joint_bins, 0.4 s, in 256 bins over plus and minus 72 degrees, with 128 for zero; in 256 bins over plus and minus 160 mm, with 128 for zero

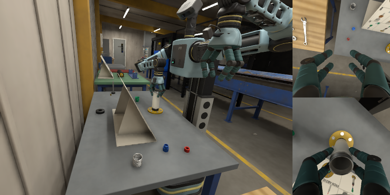R joints 60 18 -87 129 -117 102 159, 241 -1 131, 0 0 -100, -61 79 0, 35, tips 19 -25 131, 19 26 131, -19 25 131, -19 -24 131. L joints 72 130 -54 122 -68 102 -80, 220 498 352, 0 0 -100, 21 -98 0, 41, tips 19 28 131, 19 -29 131, -19 -28 131, -19 28 131. Torso joints 705. Base. Camera 549 858 401, -25 -92 -31, -97 24 6

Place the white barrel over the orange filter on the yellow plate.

132 128 125 128 130 125 103 114 128 118 129 128 140 129 128 140 129 128 116 129 128 128 128 128 128 128 128 92 128 128 128 128 128 128 128 128 128 128 128 128 128 128 128 128
